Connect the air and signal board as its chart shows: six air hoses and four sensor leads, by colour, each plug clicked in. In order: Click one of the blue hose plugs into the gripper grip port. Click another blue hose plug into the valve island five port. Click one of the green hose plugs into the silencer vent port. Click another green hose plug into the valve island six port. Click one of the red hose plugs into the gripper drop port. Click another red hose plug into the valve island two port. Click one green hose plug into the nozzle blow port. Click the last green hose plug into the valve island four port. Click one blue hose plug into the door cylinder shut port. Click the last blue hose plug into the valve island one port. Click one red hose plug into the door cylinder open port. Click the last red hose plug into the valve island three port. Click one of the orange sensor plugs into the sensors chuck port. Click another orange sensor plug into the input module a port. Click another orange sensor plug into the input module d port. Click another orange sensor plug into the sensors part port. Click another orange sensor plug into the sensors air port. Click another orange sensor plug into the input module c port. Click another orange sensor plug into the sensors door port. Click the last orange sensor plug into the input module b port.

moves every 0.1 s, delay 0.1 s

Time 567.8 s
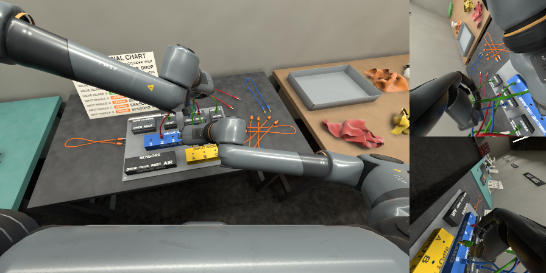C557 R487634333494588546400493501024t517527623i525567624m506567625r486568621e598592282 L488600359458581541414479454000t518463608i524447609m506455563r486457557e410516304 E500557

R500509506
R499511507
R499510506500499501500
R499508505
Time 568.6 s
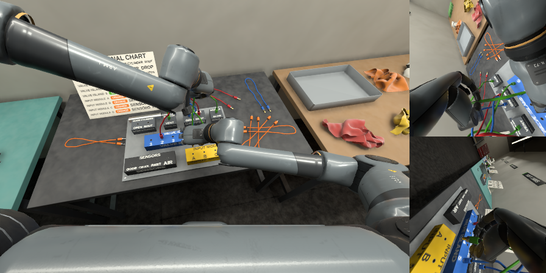C557 R487640337492588546400491500024t517527623i525567624m506567625r486568621e597593282 L488600359458581541414479454000t518463608i524447609m506455563r486457557e410516303 E500557

R500500500
Rt500503500i500498500m500497500r500497500
Rt500505500i500496500m500495500r500495500
Rm500495500
Rt500504500i500496500m500495500r500495500
Rt500504500i500496500m500495500r500495500
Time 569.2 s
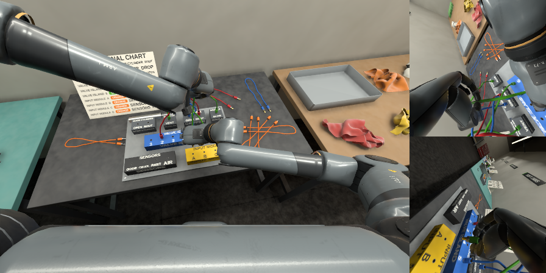C557 R487640337492588546400491500015t517531623i525564624m506562625r486563621e596593282 L488600359458581541414479454000t518463608i524447609m506455563r486457557e410516303 E500557

Ri500496500m500495500r500495500
Rt500504500i500495500m500495500r500495500
Rt500501500i500499500m500499500r500495500
Rt502515495i499493497m500496497
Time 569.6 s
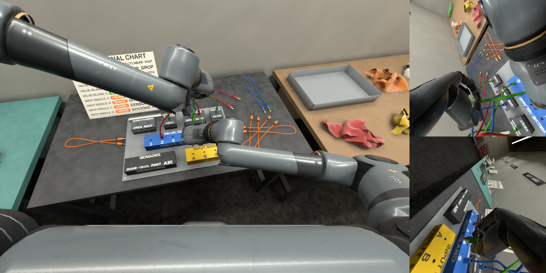C557 R487640337492588546400491500010t516533624i525560625m506558625r487557621e596593282 L488600359458581541414479454000t518463608i524447609m506455563r486457557e410516303 E500557

Rt504528488i499486494m500493496
Rt505537481i498480491m500489494
Rt505534482
Rt506533483i498479491m500487494r500499500
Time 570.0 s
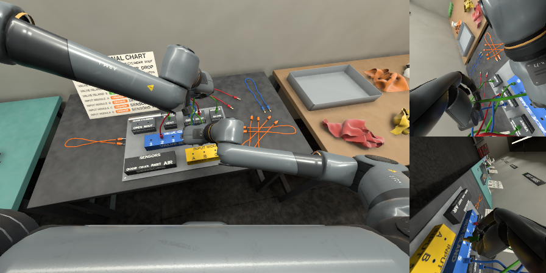C557 R487640337492588546400491500006t516537622i525560624m506559625r487554621e596593282 L488600359458581541414479454000t518463608i524447609m506455563r486457557e410516303 E500557

hold
hold
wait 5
Rt503517494i499489496m500493497
Rt500499500i500499500m500499500
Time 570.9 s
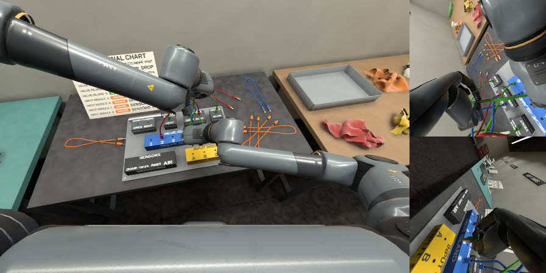C557 R487640337492588546400491500006t515538622i525560624m506559625r487554621e596593282 L488600359458581541414479454000t518463608i524447609m506455563r486457557e410516303 E500557

Ri500501500m500501500r500501500
Rt500499500i500502500m500502500r500502500
Rt500500499i500502500m500503500r500503500
Rt500499500i500503500m500503500r500504500
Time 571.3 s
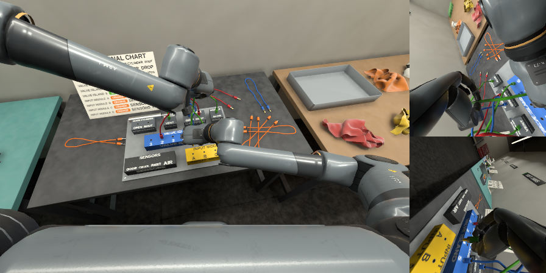C557 R487640337492588546400491500010t515535623i525562625m506561625r487554621e596593282 L488600359458581541414479454000t518463608i524447609m506455563r486457557e410516303 E500557

Rt501494500i501505500m500505499r499509500
Rt501494501r499509500
Rt501495501i500502500m500502500
Ri500499500
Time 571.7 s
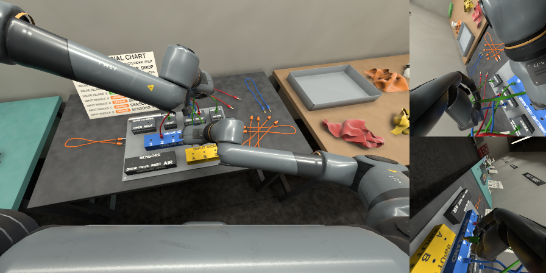C557 R487640337492588546400491500019t516531623i525567625m506565624r486562621e596593282 L488600359458581541414479454000t518463608i524447609m506455563r486457557e410516303 E500557

hold
hold
R500500499
R500501498
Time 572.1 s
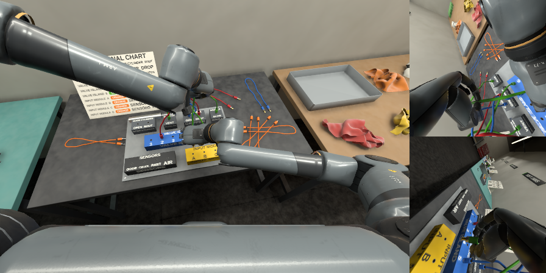C557 R487640337492588546400491500021t516528624i525566625m506566625r486565621e596593282 L488600359458581541414479454000t518463608i524447609m506455563r486457557e410516303 E500557

R500502498
Rt501500500
hold
hold
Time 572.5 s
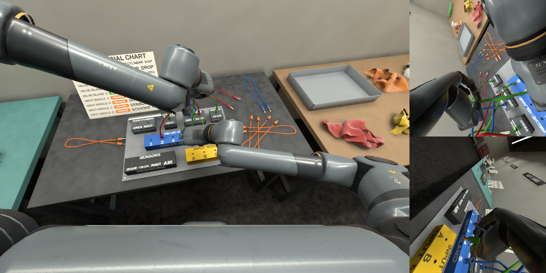C557 R487640336492588546400491500021t516528624i525566625m506566625r486565621e596593282 L488600359458581541414479454000t518463608i524447609m506455563r486457557e410516304 E500557

hold
hold
hold
Rt500503500i500497500m500496500r500497500
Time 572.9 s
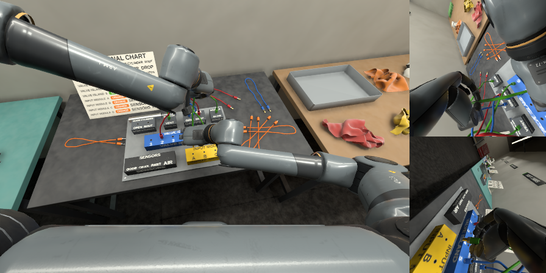C557 R487640336492588546400491500021t517528624i525566625m506566625r486565621e596593282 L488600359458581541414479454000t518463608i524447609m506455563r486457557e410516303 E500557

Rt500505500i500495500m500494500r500495500
Ri500495500m500494500
Rt500504500i499495500m500494499r500495500
Rt500504500i499495500m500494499r500495500
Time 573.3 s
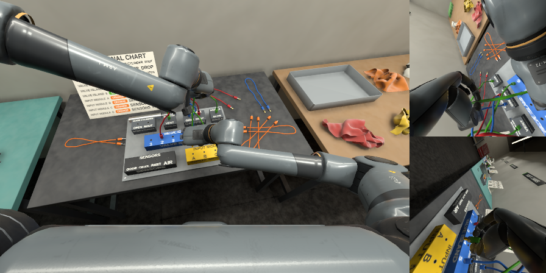C557 R487640336492588546400491500013t517532624i525562625m506561625r486561621e596593282 L488600359458581541414479454000t518463608i524447609m506455563r486457557e410516303 E500557

Rt500499500i499494500m500499500r500495500
Rt500507498i500496499m500498499r500495500
Rt502522491i499490495m500495497
Rt505536484i499484492m500490495
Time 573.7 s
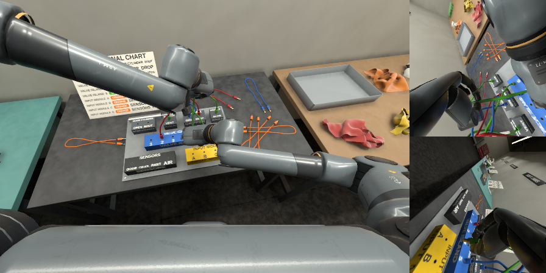C557 R487640336492588546400491500010t517531624i524558625m506558625r487556621e596593282 L488600359458581541414479454000t518463608i524447609m506455563r486457557e410516303 E500557

Rt505532485r500499500
Rt505529487i499483493m500489495r500499500
Rt505529486i499482492
Ri498481492m500488494
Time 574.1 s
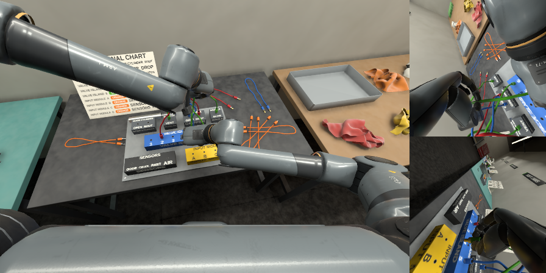C557 R487640336492588546400491500006t516536623i525558624m506559625r487554621e596593282 L488600359458581541414479454000t518463608i524447609m506455563r486457557e410516303 E500557

Rt506530485
hold
Rt506531485i498480491m500487494
Ri498479490
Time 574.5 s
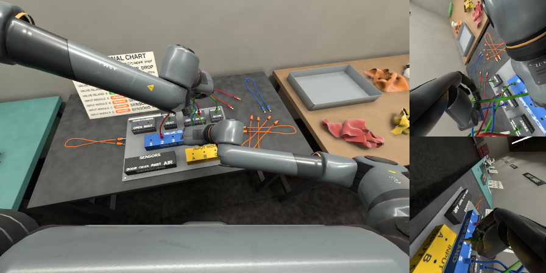C557 R487640336492588546400491500006t516537622i525559625m506559625r487553621e596593282 L488600359458581541414479454000t518463608i524447609m506455563r486457557e410516303 E500557

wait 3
Lt501494497i500505497m500501501
Lt500500498i500498498m500501505r500502504
Lt500507499i501491499m500501507r500501505
Lt500509500i501489500m500502508r500503507
Lt500509500i501490500m500500507r500502507
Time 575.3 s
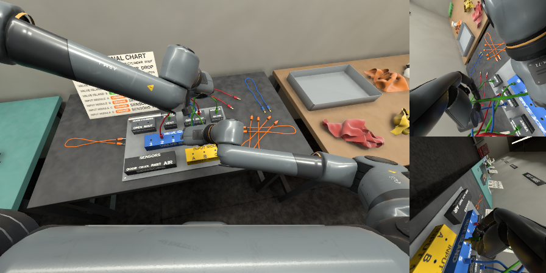C557 R487640336492588546400491500006t516537622i525558624m506559625r487553621e596593282 L488600359458581541414479454000t517466607i525442608m506456569r487458561e410516303 E500557

Lt500505500i501495500m500500505r500501505
Lt500501500
Rt507531485m500486493
hold
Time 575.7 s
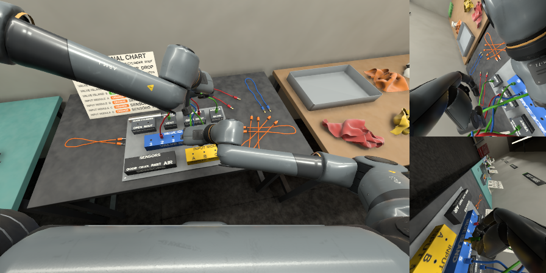C557 R487640336492588546400491500006t516537622i525558624m506559625r487553621e596593282 L488600359458581541414479454010t517472608i526435608m506456575r487460566e410516303 E500557

L500499500i500500501
L501496499
L503492497
L506487494
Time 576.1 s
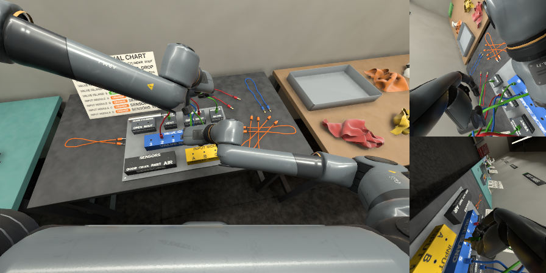C557 R487640336492588546400491500006t517537623i525558625m506559625r487553621e596593282 L489599358458581541414479454009t518472608i526435609m506456575r487460567e410515303 E500557

L508482492
L508479491
L505479492499499500500
L498483500499498499500
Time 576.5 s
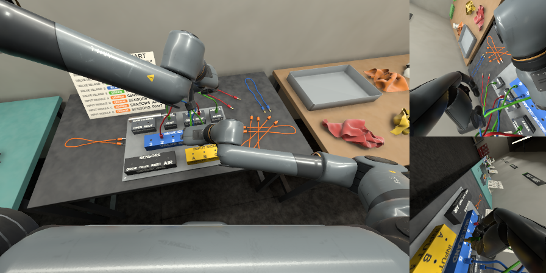C557 R487640336492588546400491500006t517537623i525558625m506559625r487553621e596593282 L492591355458581541414479454009t518472608i526435609m506456575r487460567e411512302 E500557

L489490512498498498500
R495504504503501501500 L480495525497497497500
R486512513507502502500 L474500537496497497500e491503496
R480518520511502503500 L470503541496496496500e492504497
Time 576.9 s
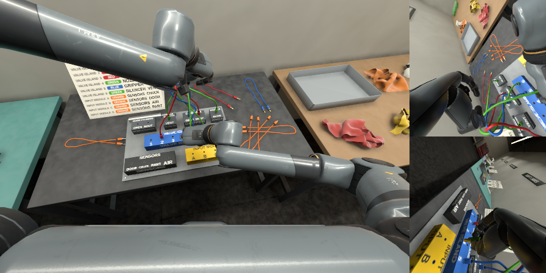C557 R485642338492587549400490501006t517537623i525558625m506559625r487553621e596595282 L486587362460584536415480452009t518472608i526435609m506456575r487460567e408510299 E500557

R481519523512502504500 L467503538497496495500
R485517523512503503500 L463504527497496496500
R488515523510502503500 L459504513497496496500
R491514521507501502500 L454505500497496495500
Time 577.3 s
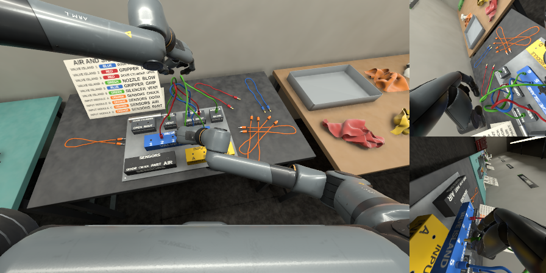C557 R478649348490577563401486502006t517537623i525558625m506559625r487553621e585605277 L471589376463588529417482448009t518472608i526435609m506456575r487460567e404513297 E500557

R494513517505501501500 L450506492497496495500e471504473
R496512512 L448507488497496496500
R498512506 L449506486497496496500
R500510503 L450507485496496496500
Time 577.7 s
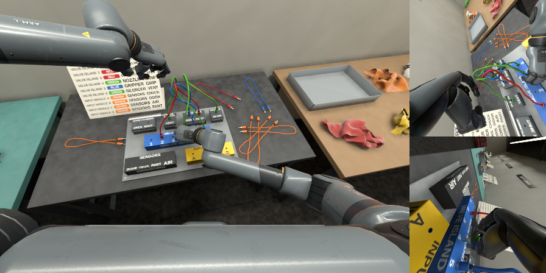C557 R476655355490573567401484503006t517537623i525558625m506559625r487553621e578610276 L450592372469592523419486444009t518472608i526435609m506456575r487460567e391516286 E500557

R501508501 L450507485496495496500
R501505500 L450506483496495496500
L451506480497496496500
L452507478497496495500
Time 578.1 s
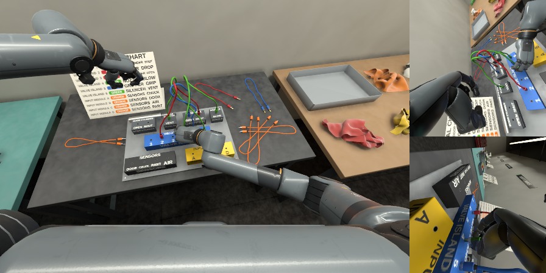C557 R475657356489573568401484502005t517537622i525558624m506559625r487553621e576611276 L428595365474595516422489439009t518472608i526435609m506456575r487460567e380520272 E500557

R501504501 L452507477496496495500
Ri498479490m500485492 L453507476496496496500
L453507476497496496500
L454507475497496495500
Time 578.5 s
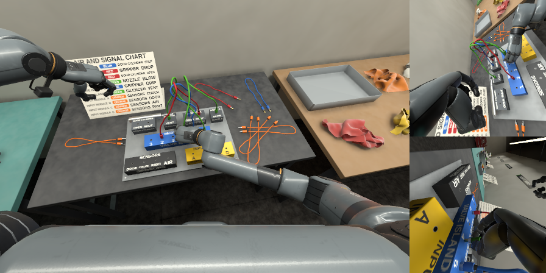C557 R475657356489573568401484502005t516537622i525558624m506559625r487553621e577611276 L407598354480597511424492435009t518472608i526435609m506456575r487460567e375524255 E500557

L457506473496495495500
L463506468496495495500e499511466
L472505462497496495500e501515459
L481503457497496495500e504518455
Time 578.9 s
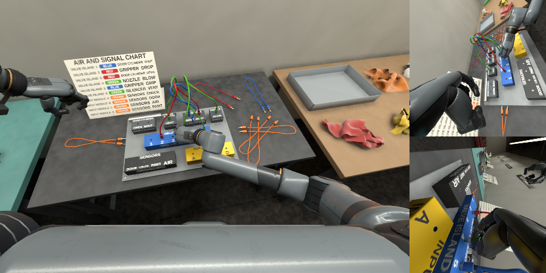C557 R475657356489573568401484502005t516537622i525558624m506559625r487553621e577611276 L390601341488599506428496430009t518472608i526435609m506456575r487460567e373528240 E500557

L487503452497496495500
L490503450497496495500
L490503449497496495500e518504456
L489503457497497495500e517494467
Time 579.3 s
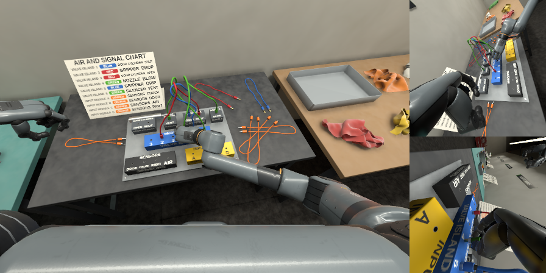C557 R475657356489573568401484502005t516537622i525558624m506559625r487553621e577611276 L385602320496600503432499426009t518472608i526435609m506456575r487460567e377536219 E500557

L489503470497497496500e512491481
L492502485e506493492
L496501495e502497498
Le500498501
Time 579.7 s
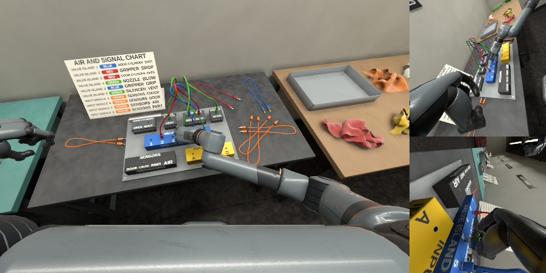C557 R475658356489573568401484502005t517536623i525558624m506559624r487553621e576611276 L381603308500600501435501424009t518472608i526435609m506456575r487460567e383534209 E500557

hold
hold
R498502503499501498500
R496500506499502496500
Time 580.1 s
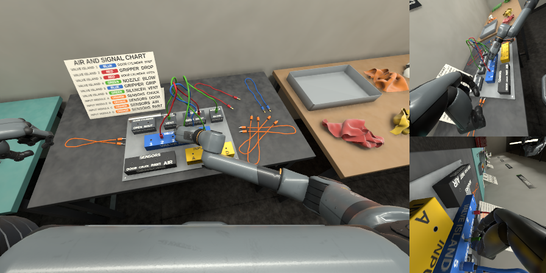C557 R475657356490573568401484502005t517536623i525558624m506559624r487553621e576611276 L381603308500600500435500424009t518472608i526435609m506456575r487460567e383533209 E500557

R496501506499501496500
R498502504
R499502502
R499502502 L500500500
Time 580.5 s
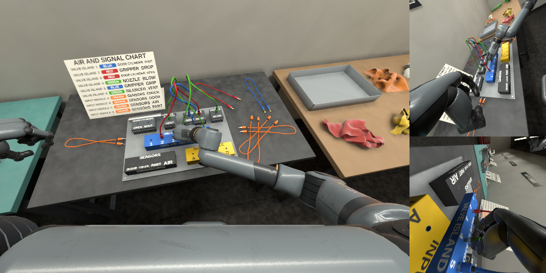C557 R474657358494574567401488504006t517536623i525558624m506559624r487553621e575610279 L381603308500600500435500424009t518472608i526435609m506456575r487460567e383533209 E500557

R499502503
R498503504
R498501504
R499501503
